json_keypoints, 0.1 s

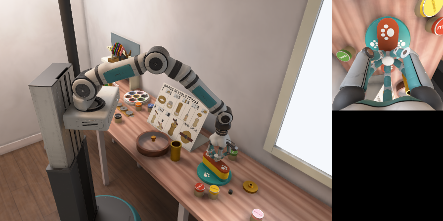R 708 -54 125, 0 0 -100, -94 35 0, 27, tips 0 -20 147, 20 -6 146, 13 18 146, -13 17 146, -19 -7 147. Base. Camera 427 -1064 1004, 0 85 -52, 100 2 4
{"arm": {"points": [708.0, -54.4, 245.3, 730.0, -62.4, 125.3, 686.4, -46.0, 125.3], "thumb": [0.0, -20.4, 146.6], "index": [20.5, -6.4, 146.5], "middle": [12.7, 18.0, 146.5], "ring": [-12.9, 17.3, 146.1], "little": [-19.4, -6.6, 146.6]}, "base": [0.0, 0.0, 0.000]}

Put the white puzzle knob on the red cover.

{"arm": {"points": [708.5, -54.5, 241.4, 724.0, -60.0, 121.4, 693.9, -48.7, 121.3], "thumb": [0.0, -9.2, 141.3], "index": [5.0, -1.6, 137.7], "middle": [4.1, 4.2, 138.0], "ring": [-4.3, 5.6, 139.1], "little": [-4.5, -2.1, 138.6]}, "base": [-0.2, 0.2, 0.000]}
